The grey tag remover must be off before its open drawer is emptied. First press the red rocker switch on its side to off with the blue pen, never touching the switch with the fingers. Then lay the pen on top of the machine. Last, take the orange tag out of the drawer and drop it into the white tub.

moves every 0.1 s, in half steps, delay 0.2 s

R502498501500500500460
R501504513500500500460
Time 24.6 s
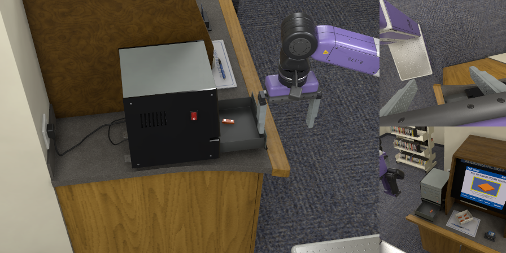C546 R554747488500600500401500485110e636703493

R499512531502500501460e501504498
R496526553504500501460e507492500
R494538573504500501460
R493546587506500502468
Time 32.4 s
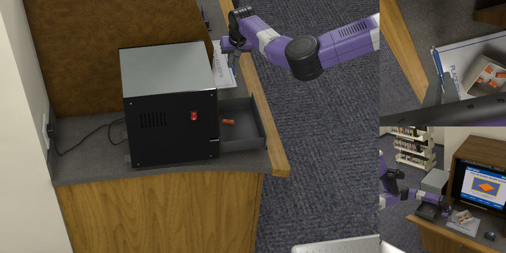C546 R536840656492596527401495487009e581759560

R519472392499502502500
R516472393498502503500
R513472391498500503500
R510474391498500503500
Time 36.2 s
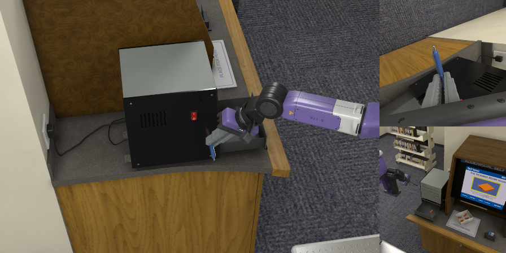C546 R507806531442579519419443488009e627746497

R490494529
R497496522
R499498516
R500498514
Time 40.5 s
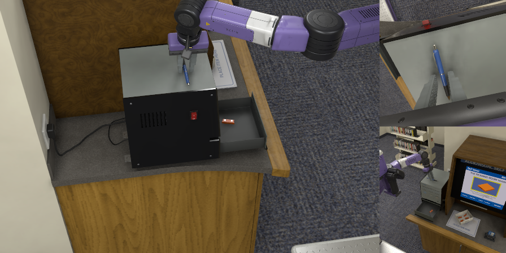C546 R493775580492596526401496485024e581717541

R553472514497528508500
R558482514494532508500
R559490516493534510500
R558496514493534510500
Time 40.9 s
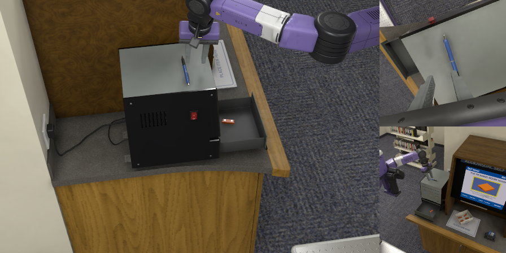C546 R503770583492597525401490503036e586713531

R556500513494534508500
R555504515494534508500
R550510514494534508500
R548516515494534508500
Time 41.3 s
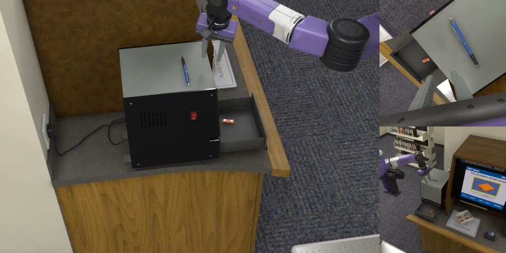C546 R515770586490597522406484529036e592713523

R546520514493534507500
R544524513492534509500
R542528513492534509500e509522487
R539534514493534507500e507522490
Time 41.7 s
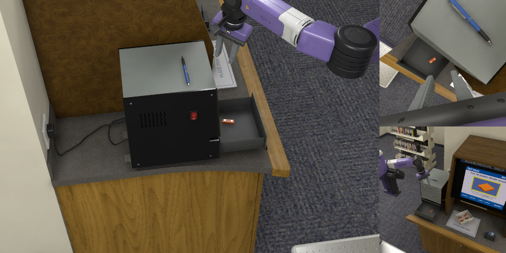C546 R525775589489597519418480554036e595714519

R534540513493534507500e504522493
R533544512493534507500e503520495
R528548512492534509500e503520495
R526552512490534508500e499524497
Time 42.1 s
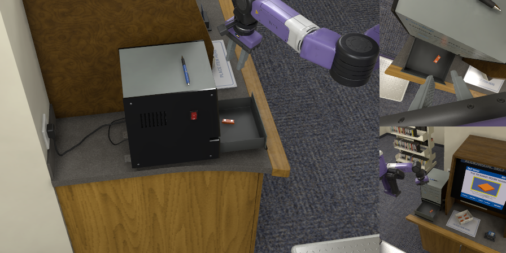C546 R532784592488598516436480574036e597719517

R522558510491534506500
R517560511490534508500
R514566512490534508500
R509566511490534508500
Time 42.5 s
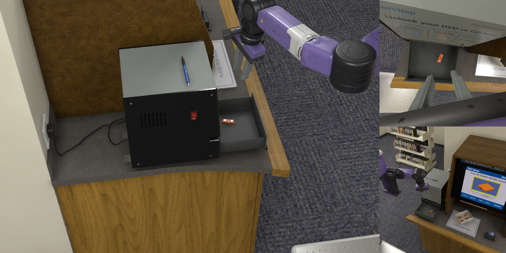C546 R536797595486598513459483590036e596725517

R506570509489534505500
R501570510489532505500
R496570509488532507500
R492568509488534507500
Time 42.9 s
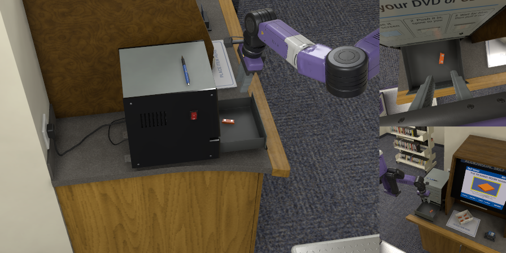C546 R537813597484598509484489598036e594731521

R488562507489532505500
R484556509489530505500
R484542506491526506500
R491526503495518504500
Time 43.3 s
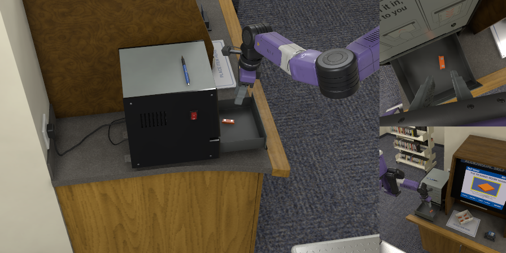C546 R534828599482598504510498600036e590737527

R494512501496510502500
R499504502
hold
hold
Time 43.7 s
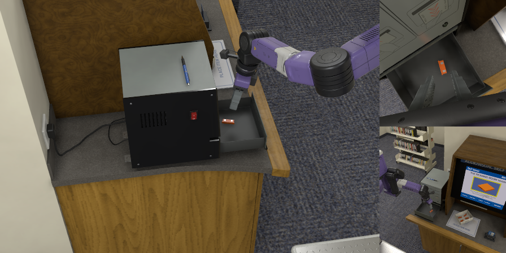C546 R532832599481598503519501598036e588738529

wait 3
R501496498
hold
R501496498
hold
hold
R500514500
R500534500502498501500
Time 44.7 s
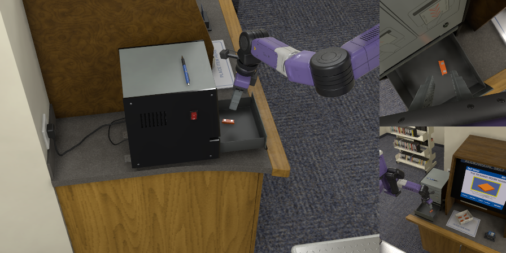C546 R532832599481598503519501598036e589738529

R499554502502496501500
R497568501502496501500
R496566502
R496552502
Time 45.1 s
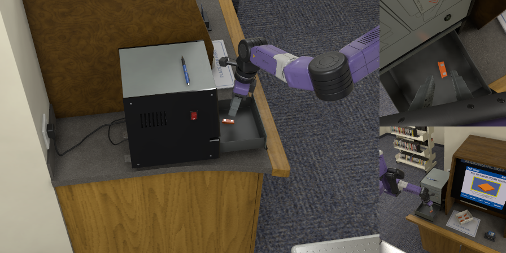C546 R531844599481598503516500599036e589745531

R500538500
R500524500
R500512500
hold
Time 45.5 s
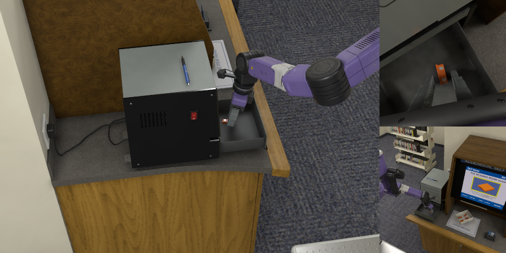C546 R530853600480598503516500599036e589751534

hold
R503496499500500500464
hold
hold
hold
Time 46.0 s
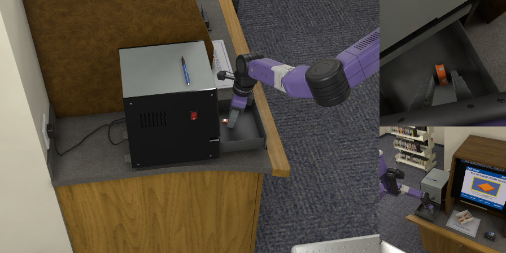C546 R530854599480598503516500599030e589751534

hold
hold
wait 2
R504478501
R507456500
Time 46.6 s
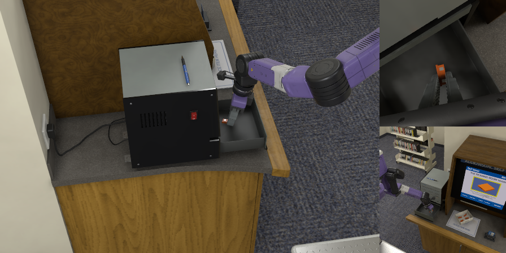C546 R530854599480598503516500599015e589751534

R507438497
R507428500
R508430513500500500500
R509444530502504504500
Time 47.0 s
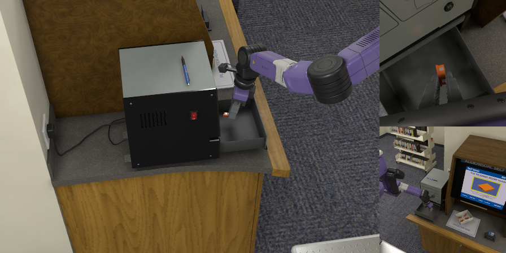C546 R531842599480598503516500599015e589744531

R508470563504508508500
R504494594507510512500
R500504608507512514500
R498502607507512514500
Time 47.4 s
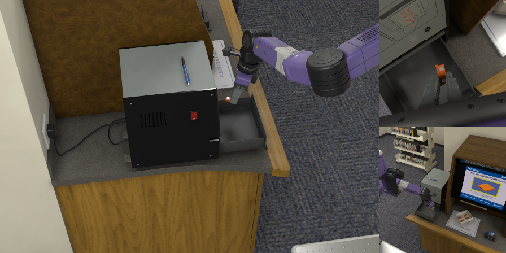C546 R532835613475597507521498598015e586742535

R494502607507512514500
R487502607507514514500
R479502604507512514500
R473502602507512514500
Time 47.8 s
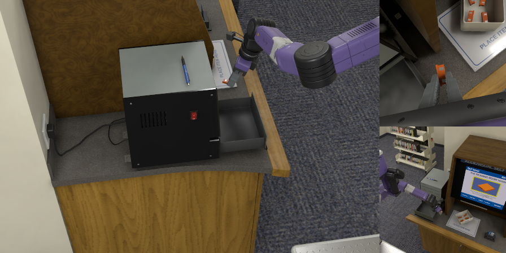C546 R530836636466593515531496595015e580747550

R462502600506512516500
R456504595506512516500
R446506589506512516500
R436508582505512518500
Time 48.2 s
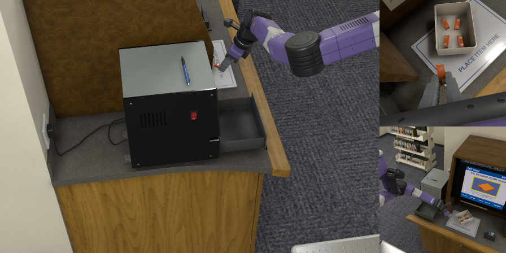C546 R522838659459588522540496592015e577751567

R431508572504510515500
R434508559503508514500
R446506541504506512500
R465502524503504509500
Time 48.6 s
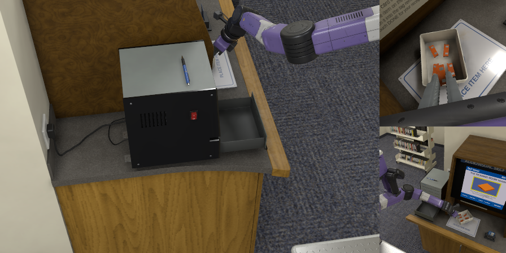C546 R507840675452583528547498588015e577754585

R482498509
hold
hold
hold
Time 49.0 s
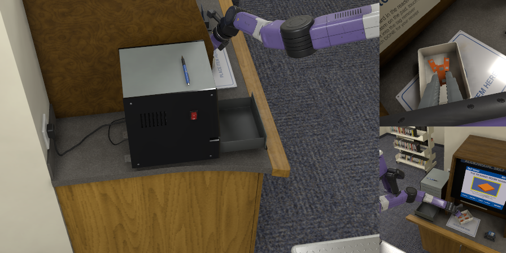C546 R502841678449581530549499587015e578755590

hold
R496512499
R491528503
R488542507
R485546504
R488538504
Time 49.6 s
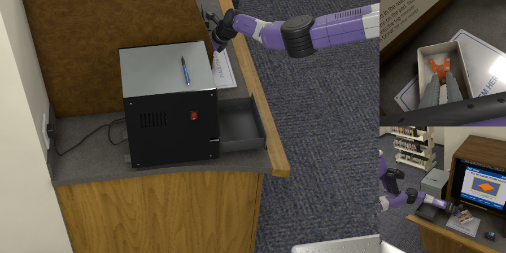C546 R501846679449581530549499587015e580758595

R493526503
R496512502
hold
hold
